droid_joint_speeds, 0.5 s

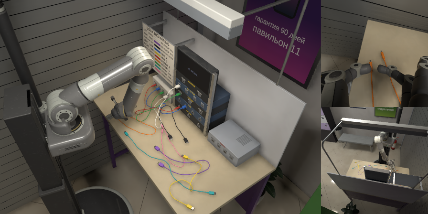R joints -2 65 20 128 -58 -36 65, 335 336 55, -11 71 -69, 95 28 13, 14, tips 0 -20 158, 30 122 159, 0 18 160, -30 122 160. Torso joints 954. Camera 146 -994 1338, 25 68 -69, 94 -35 0

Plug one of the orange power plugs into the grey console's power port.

[-0.04, 0.10, -0.02, -0.06, 0.07, -0.02, -0.08, 0.91, 0.000, 0.000, 0.000, 0.000, 0.000, 0.000, 0.000, 0.000, 0.000, 0.000, 0.000, 0.000, 0.000]
